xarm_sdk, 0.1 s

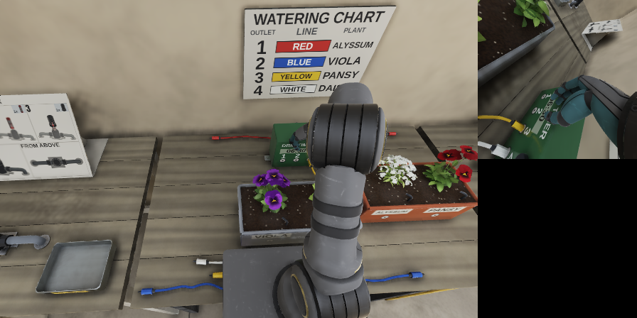R 474 -80 994, 15 -21 -97, 11 97 -19, 25, tips 13 21 104, 20 58 106, 5 58 105. Base. Head -3 53. Camera 13 155 1558, 60 -3 -80, -5 -100 0
arm.set_servo_cartesian([474.1, -80.4, 993.6, -168.8, 9.8, 175.3])
arm.set_gripper_position(262)
arm.move_thumb(12.8, 20.6, 104.2)
arm.move_index(19.5, 58.0, 105.6)
arm.move_middle(4.8, 58.0, 105.5)
base.move(0.0, 0.0, 0.0)
head.move(-2.8, 53.4)

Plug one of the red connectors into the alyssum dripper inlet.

arm.set_servo_cartesian([490.9, -44.4, 1029.1, -170.8, 7.6, 163.0])
arm.move_thumb(12.7, 20.7, 104.2)
arm.move_index(19.6, 58.1, 105.5)
arm.move_middle(4.9, 58.1, 105.4)
base.move(0.2, 0.0, 0.0)
